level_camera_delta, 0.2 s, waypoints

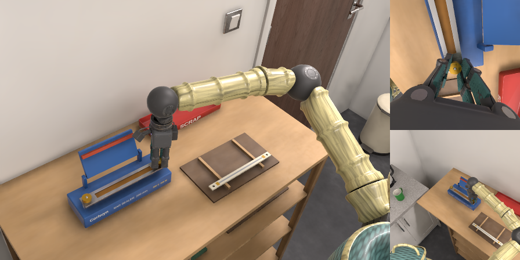R -24 951 878, -1 100 0, -18 0 98, 23. Base. Camera 1054, 6 68 73, 100 -9 0

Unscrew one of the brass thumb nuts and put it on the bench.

R500500501500513500511 B500500500
